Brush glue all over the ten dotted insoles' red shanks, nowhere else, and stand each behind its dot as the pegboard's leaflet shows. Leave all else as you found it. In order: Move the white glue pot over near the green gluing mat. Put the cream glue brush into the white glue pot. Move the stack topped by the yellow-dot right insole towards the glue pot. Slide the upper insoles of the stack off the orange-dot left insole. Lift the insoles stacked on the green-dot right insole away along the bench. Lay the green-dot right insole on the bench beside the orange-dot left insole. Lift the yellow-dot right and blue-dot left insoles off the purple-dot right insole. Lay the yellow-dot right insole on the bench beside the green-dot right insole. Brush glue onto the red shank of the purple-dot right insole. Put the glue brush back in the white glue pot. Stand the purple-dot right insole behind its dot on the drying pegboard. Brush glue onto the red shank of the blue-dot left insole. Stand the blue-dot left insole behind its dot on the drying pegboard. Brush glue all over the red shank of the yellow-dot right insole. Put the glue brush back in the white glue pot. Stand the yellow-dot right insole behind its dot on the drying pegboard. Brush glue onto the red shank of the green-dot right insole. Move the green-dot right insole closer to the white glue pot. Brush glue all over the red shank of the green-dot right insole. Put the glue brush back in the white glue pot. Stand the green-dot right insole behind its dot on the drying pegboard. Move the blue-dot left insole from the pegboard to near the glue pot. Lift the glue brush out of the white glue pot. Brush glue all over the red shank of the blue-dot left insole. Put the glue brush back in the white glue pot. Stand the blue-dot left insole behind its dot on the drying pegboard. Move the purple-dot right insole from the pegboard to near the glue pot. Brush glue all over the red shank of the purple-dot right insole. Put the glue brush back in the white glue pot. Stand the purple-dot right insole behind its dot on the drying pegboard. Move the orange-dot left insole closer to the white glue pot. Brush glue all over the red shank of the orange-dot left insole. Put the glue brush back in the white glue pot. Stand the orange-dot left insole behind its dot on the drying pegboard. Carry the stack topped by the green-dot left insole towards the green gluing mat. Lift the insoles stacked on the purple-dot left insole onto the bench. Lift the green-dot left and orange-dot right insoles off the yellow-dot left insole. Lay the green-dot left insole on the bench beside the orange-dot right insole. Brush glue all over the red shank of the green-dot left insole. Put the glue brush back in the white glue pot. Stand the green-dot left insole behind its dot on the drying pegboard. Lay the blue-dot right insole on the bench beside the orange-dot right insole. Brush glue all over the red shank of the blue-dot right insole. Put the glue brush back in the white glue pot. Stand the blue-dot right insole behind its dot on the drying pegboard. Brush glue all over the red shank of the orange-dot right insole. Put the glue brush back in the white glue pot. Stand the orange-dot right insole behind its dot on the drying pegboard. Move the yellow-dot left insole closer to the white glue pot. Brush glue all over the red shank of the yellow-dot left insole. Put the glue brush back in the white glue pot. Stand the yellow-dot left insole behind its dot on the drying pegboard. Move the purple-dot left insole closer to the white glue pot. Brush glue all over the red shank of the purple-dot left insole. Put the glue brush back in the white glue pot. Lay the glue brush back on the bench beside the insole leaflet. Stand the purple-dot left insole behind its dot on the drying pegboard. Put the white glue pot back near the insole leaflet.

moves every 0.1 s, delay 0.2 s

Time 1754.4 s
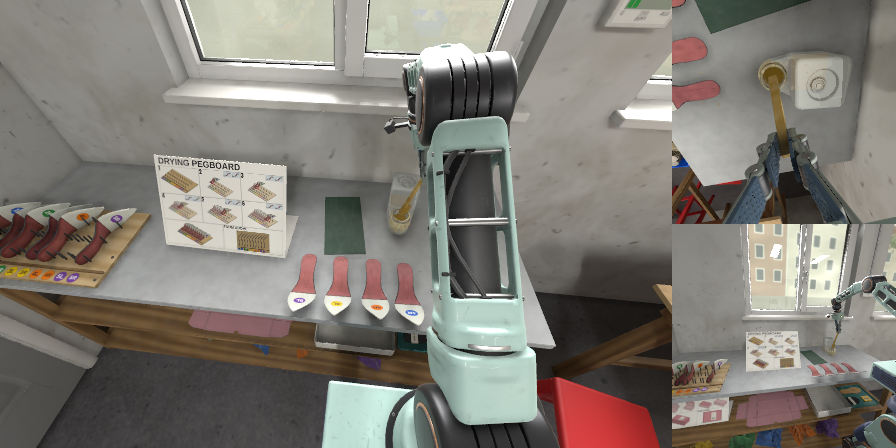C549 R569634410527596501499500600013e540540326 E506549

R499498500500500499500
R499498500
R499498500
R499498500
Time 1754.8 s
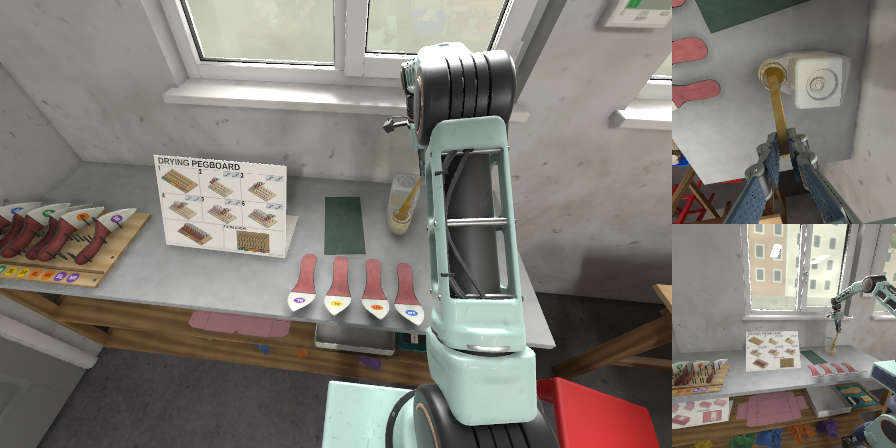C549 R569633410529596501499500600013e540540326 E506549

R499498500500500499500
R498497500
hold
R500498500
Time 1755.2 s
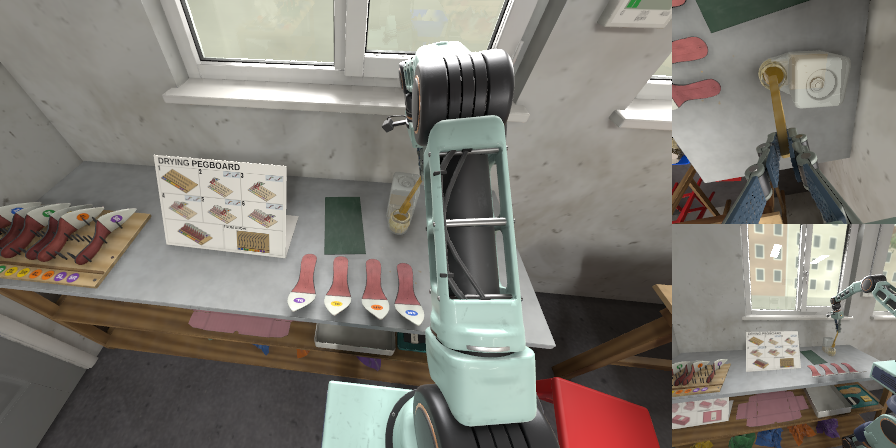C549 R568632410529596501499500600013e539540326 E506549

R500498500500500499500
R499497500
R498498500
R499498500
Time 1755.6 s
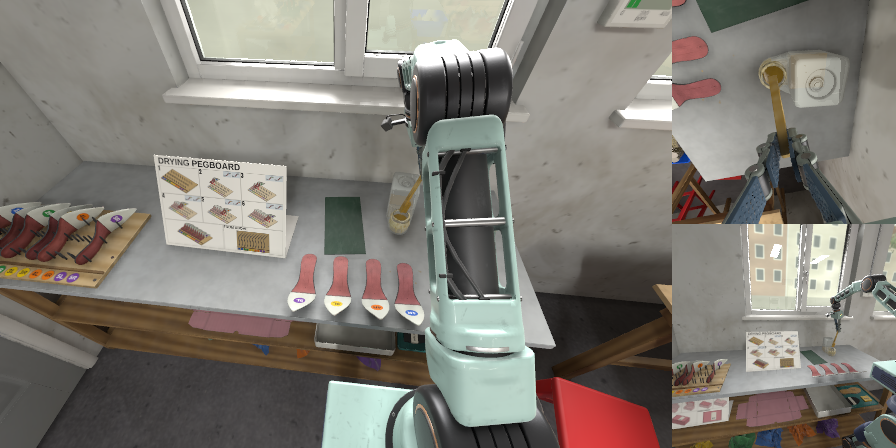C549 R568631410530595501499500600013e538540326 E506549

R499497500500500499500
R499495500
R500495499500500500500
R504496491500500506500
